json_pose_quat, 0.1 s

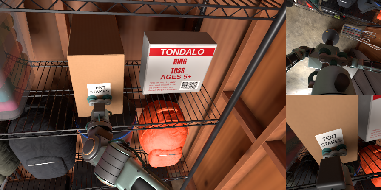R 629 -315 87, 100 -1 4, -1 -100 -1, 0. L 318 -4 236, 0 0 -100, 0 -100 0, 40. Camera 154 -336 544, 71 -18 -68, -16 -98 10
{"right": {"position": [0.629, -0.315, 0.087], "rotation": [0.003, 0.691, -0.007, 0.722], "gripper": 0.000}, "left": {"position": [0.318, -0.004, 0.236], "rotation": [0.000, 1.000, 0.000, 0.001], "gripper": 0.040}}

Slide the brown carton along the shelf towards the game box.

{"right": {"position": [0.628, -0.316, 0.088], "rotation": [0.009, 0.687, -0.013, 0.726], "gripper": 0.040}, "left": {"position": [0.318, -0.005, 0.236]}}
